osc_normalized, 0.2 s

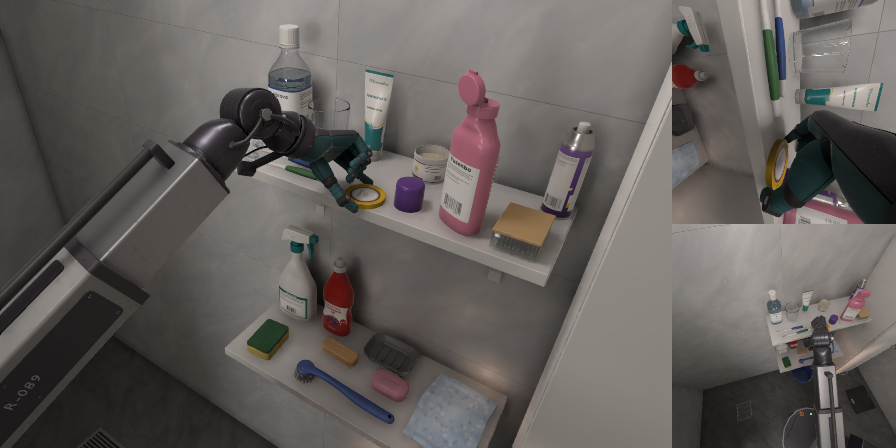R 379 -616 1361, -38 -60 -71, 84 -54 1, 44, tips 15 5 122, 16 92 122, 6 37 86, -9 31 78, -18 32 70. Camera -284 -421 1753, 81 -19 -55, -21 -98 4

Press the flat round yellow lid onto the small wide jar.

[0.000, 0.000, 0.000, 0.000, 0.000, 0.000, 0.13, 0.000, -0.019, 0.000, 0.000, 0.004, 0.002, 0.000, 0.000, 0.012, 0.000, 0.000, 0.012, 0.000, 0.000, 0.012]
